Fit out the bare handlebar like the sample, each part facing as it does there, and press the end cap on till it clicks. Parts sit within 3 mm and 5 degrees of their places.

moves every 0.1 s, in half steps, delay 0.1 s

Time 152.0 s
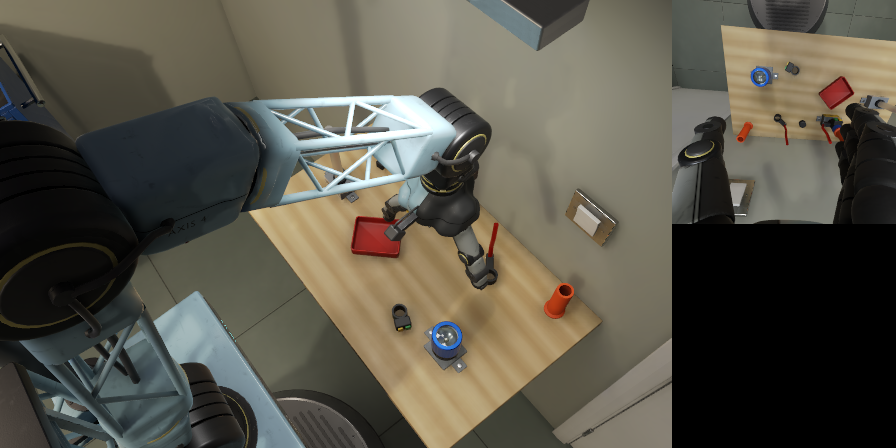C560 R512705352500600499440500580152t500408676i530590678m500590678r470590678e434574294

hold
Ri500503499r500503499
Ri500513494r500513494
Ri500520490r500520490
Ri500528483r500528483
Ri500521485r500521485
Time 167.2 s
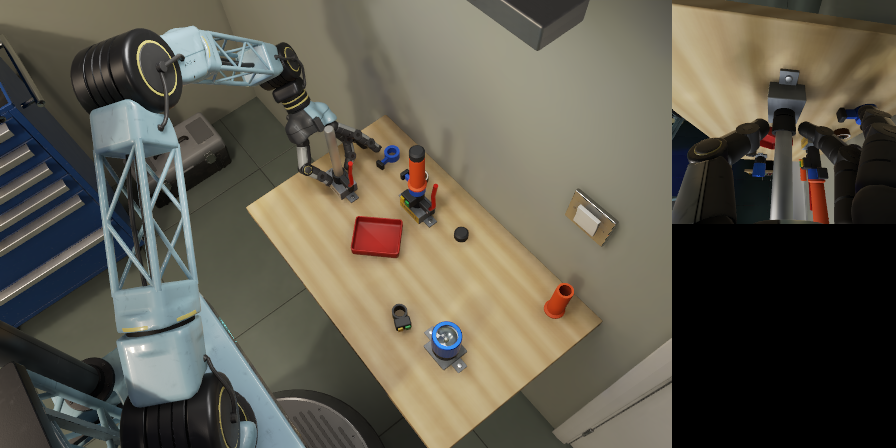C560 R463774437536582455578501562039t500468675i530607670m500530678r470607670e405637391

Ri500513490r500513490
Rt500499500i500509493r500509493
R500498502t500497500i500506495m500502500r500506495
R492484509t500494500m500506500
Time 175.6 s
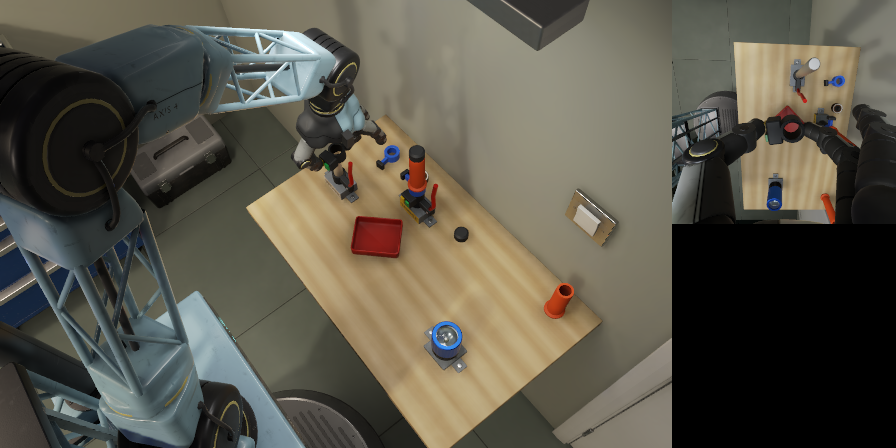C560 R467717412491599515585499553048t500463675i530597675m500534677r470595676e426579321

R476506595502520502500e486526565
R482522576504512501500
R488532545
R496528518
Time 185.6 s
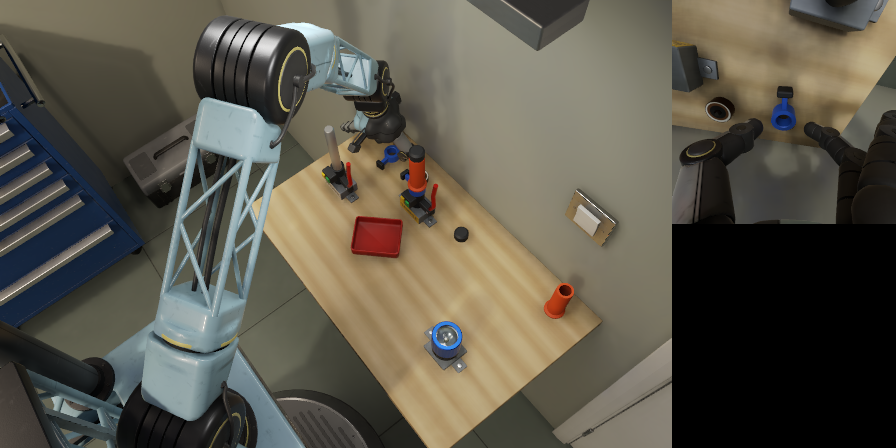C560 R496779453514598513430500571055t500460675i530624658m500538678r470624657e456622374

R500520500t500510499i500498502m500485497r500495505
R498510500t500502500i500501499m500499500r500501500
R500504500i500502498m500503501
hold
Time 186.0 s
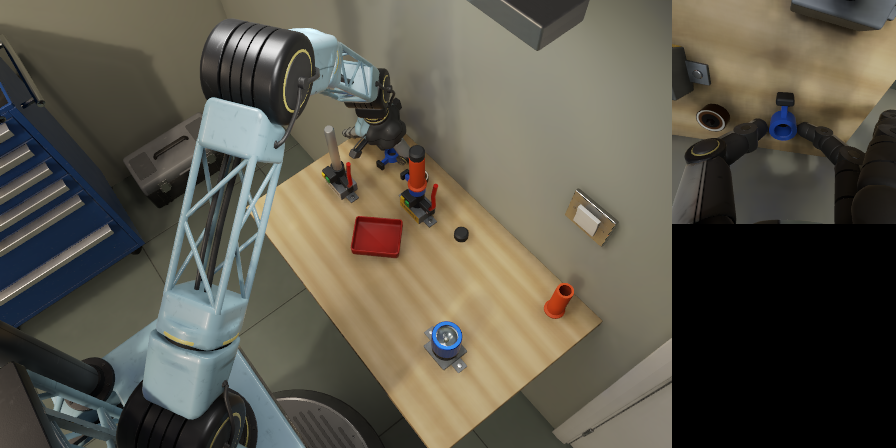C560 R496783453514598513430500571042t500465675i530622659m500530677r470623658e457626376

Ri500503497
hold
Rt500501500i500502498m500499500
Rt500504500m500496500
hold
Rt500504500i500503497m500496500
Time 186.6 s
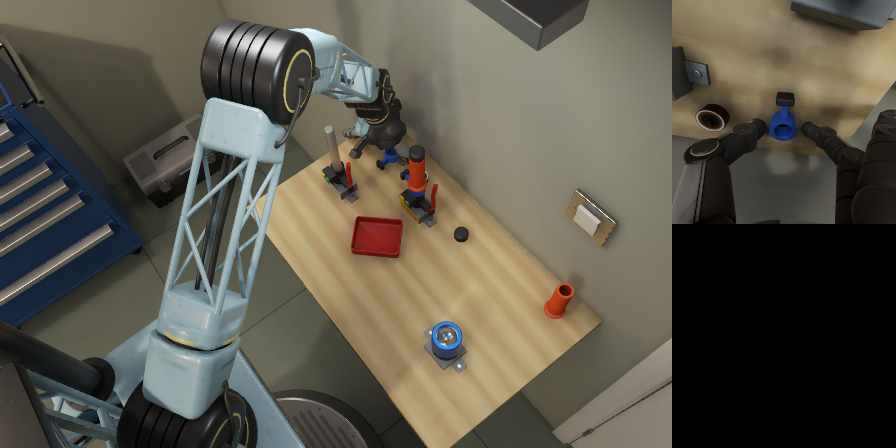C560 R496783453514598513430500571045t500464675i530622660m500533678r470624658e457626376

Rt500504500m500496500
Rt500504500m500496500
Rt500504501m500496501
Rt500499500m500499500
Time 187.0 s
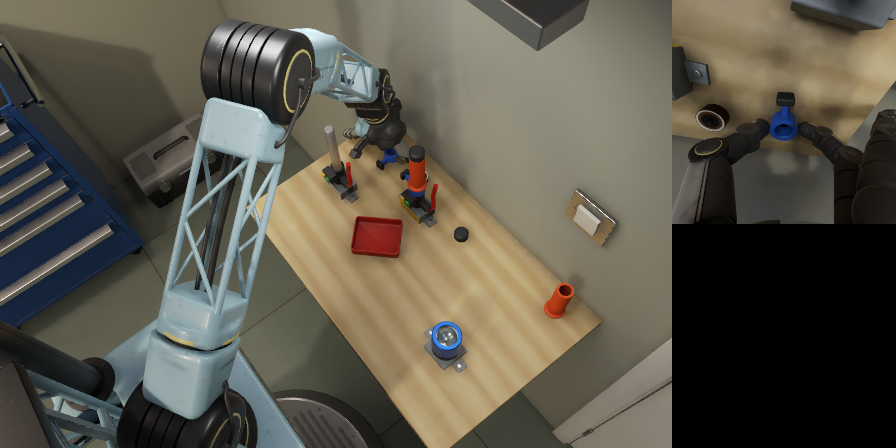C560 R496783453514598513430500571036t500469675i530621660m500528678r470624658e457626376

Rt500509497i500502498m500485495r500499501
Rt500519493i500498501m500471488r500495504
R500498500t500526490i500495504m500462482r500492507
R500482500i500494505m500464483r500492507
R500460500t500526490i500495503m500462483r500492506
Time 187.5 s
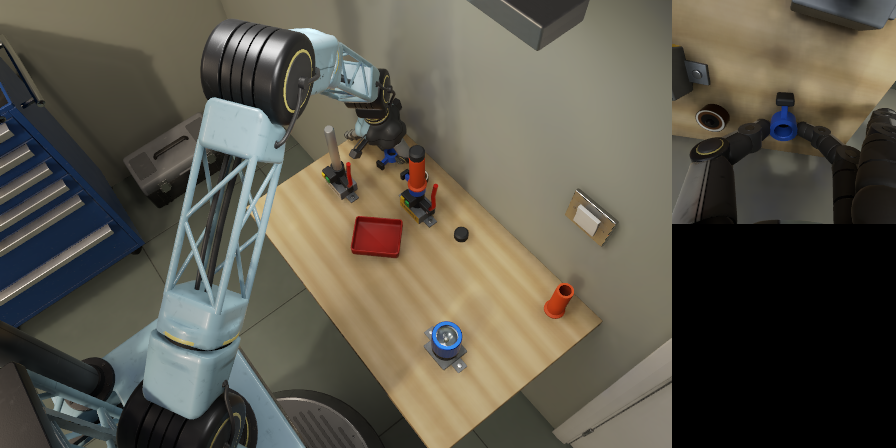C560 R496783453514598513430500571031t500471675i530615665m500526677r470619662e457626376

R498434498i500496502r500492506
R496412499i500497502
R494400499t500522492i500492505m500466485r500498501
R492398498t500520493i500492505m500469487
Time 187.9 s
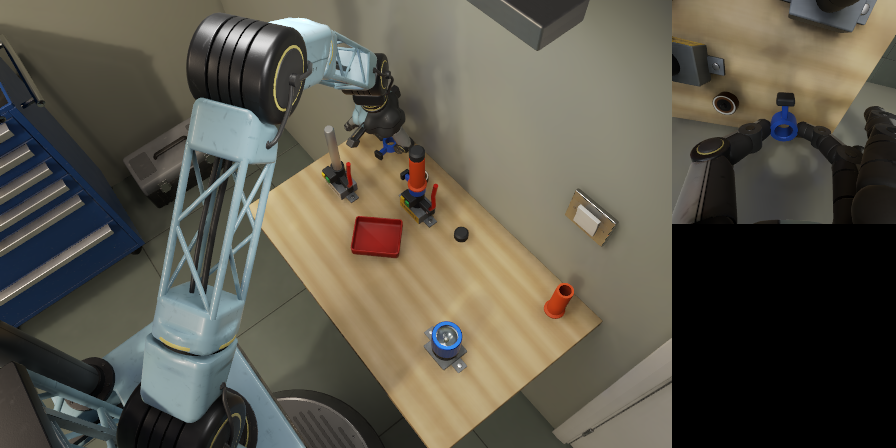C560 R495769454514598514430500571031t500472675i530609669m500526677r470609670e455618370

R490400500500506502500t500522492i500495503m500466485
R485400501497514503500t500525491i500497501m500462483r500497502
R479400502494528507500i500498501r500495503
R475402501494540509500i500497501r500496502
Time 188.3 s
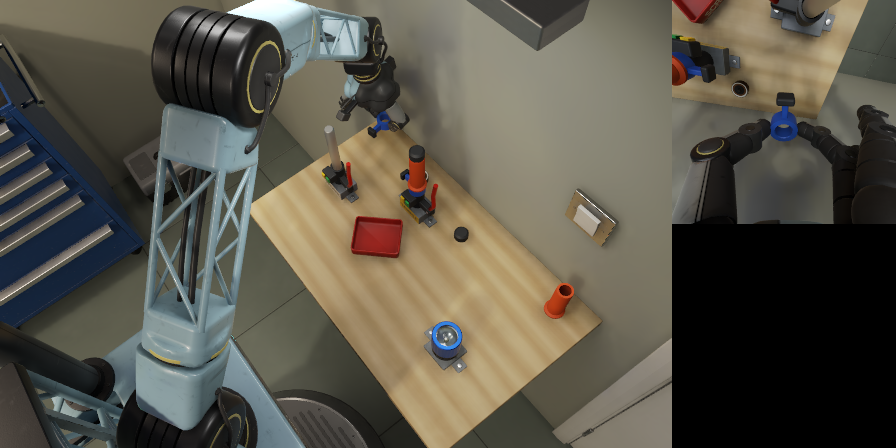C560 R493747453513598513433500574031t500471675i530602673m500526677r470607671e451607361

R471406500496550509500i500496502e456474484
R465412499496554509500r500498501
R459420499496556507500i500497501r500497502
R459426499497556505500
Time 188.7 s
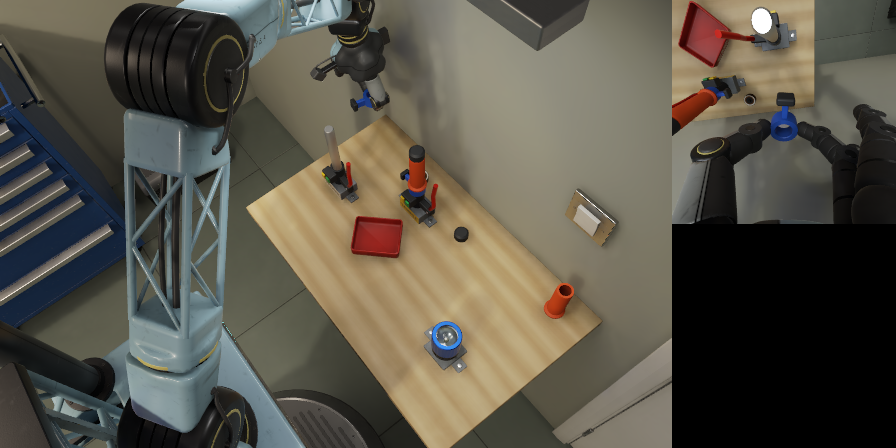C560 R486727453510599506463498593031t500472675i530598675m500526677r470603673e442600356

R454434494497556503500
R450438493497556503500i500498501r500500499
R445444488498554502500
R445450482496554499500r500500499
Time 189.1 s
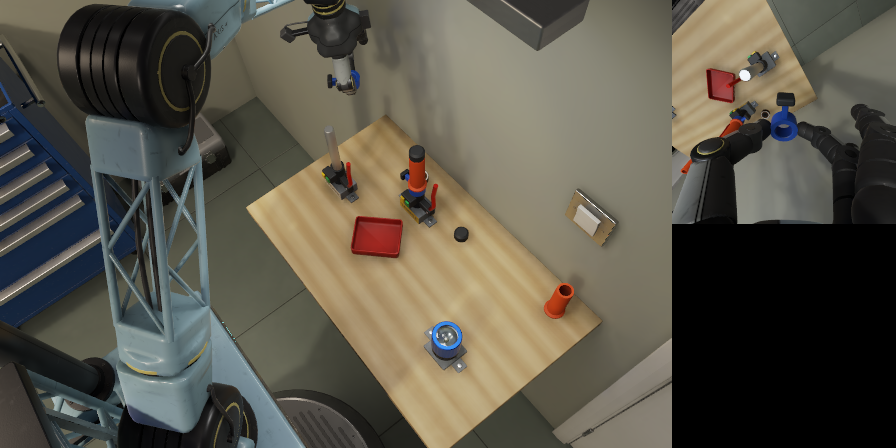C560 R477711452508600500506499600031t500472675i530596676m500526677r470600675e433596353

R442460467496556499500r500496502
R442476455497556497500
R459508444495556495500
R480540442495554495500
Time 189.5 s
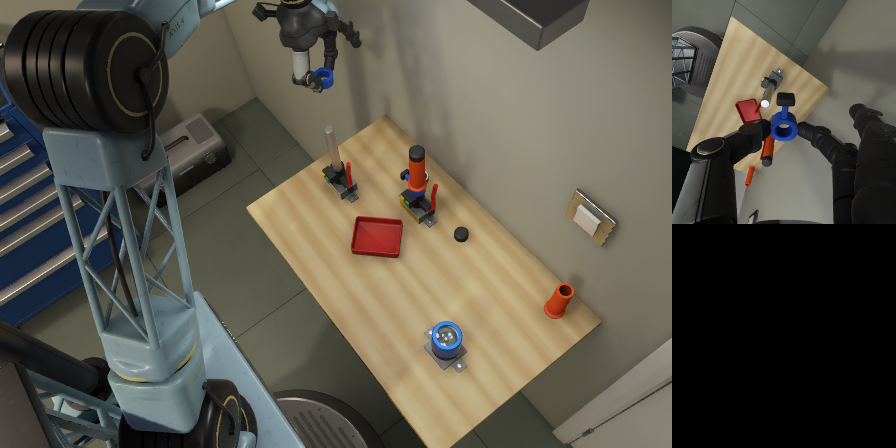C560 R464703446509599495546501589031t500472675i530594677m500526677r470597675e423591347

R503568460493550494500
R517576479493544494500e485526542
R514568493495530495500
R506546499497518495500
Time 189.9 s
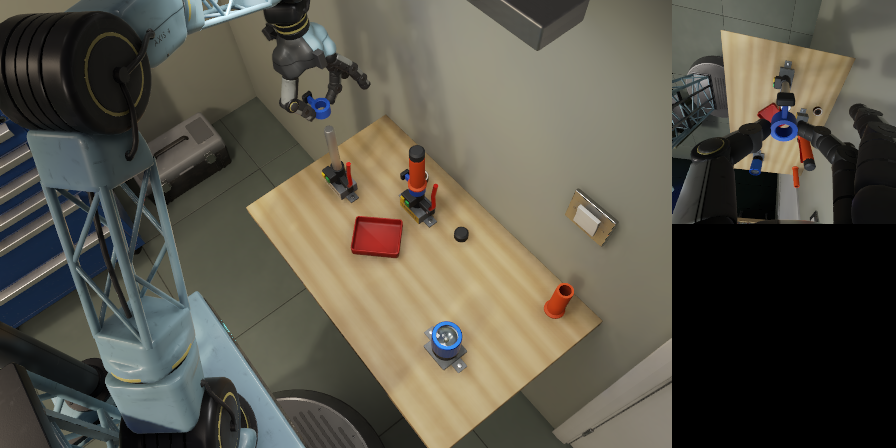C560 R463715436510599487576501564031t500472675i530594677m500526677r470596676e419593350

R504520499
R502506498500502500500t500523492m500465485r500498500
Rt500517495i500497501m500473490r500497501
Rt500511497i500496501m500481494r500496502
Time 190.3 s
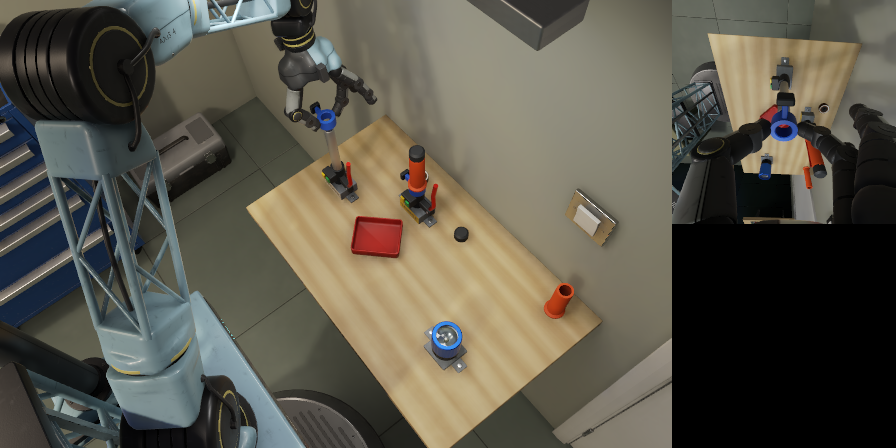C560 R464722436511598484582500558031t500472675i530594677m500526677r470595676e418595354

Rt500511497i500498501m500483495r500498501
Ri500501500r500500499
R500502500i500502499
R500508500
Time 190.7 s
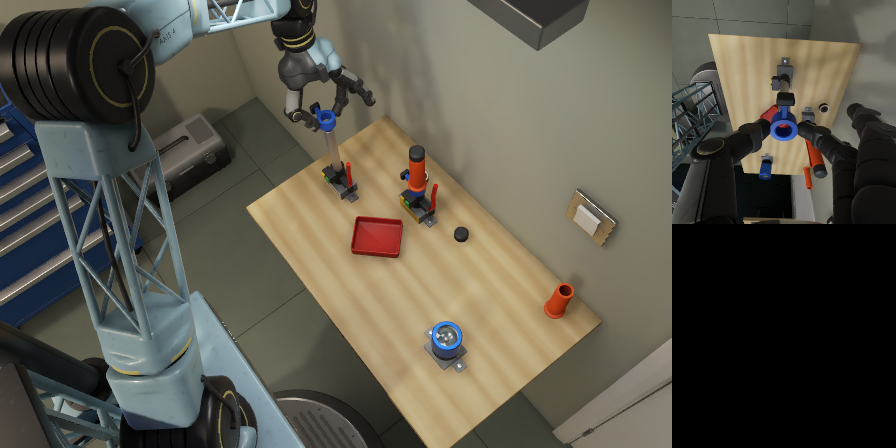C560 R464722436511598485582500558032t500471675i530592678m500527678r470592678e418595354

R500514500500502500500
R500520498502502500500i500502499m500482494r500502500
R500524498
R500524498
